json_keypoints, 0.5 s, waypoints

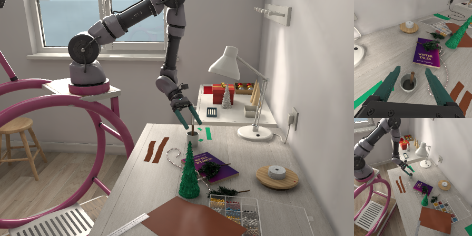R 532 -454 112, 0 -77 -63, -100 0 0, 68. Camera -338 -1429 646, 58 73 -36, 78 -63 -1
{"arm": {"points": [531.6, -361.0, 188.1, 575.8, -453.7, 111.9, 487.5, -453.9, 112.1]}}

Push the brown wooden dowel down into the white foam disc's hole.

{"arm": {"points": [531.2, -364.1, 163.2, 558.3, -456.7, 86.8, 504.1, -456.8, 87.0]}}
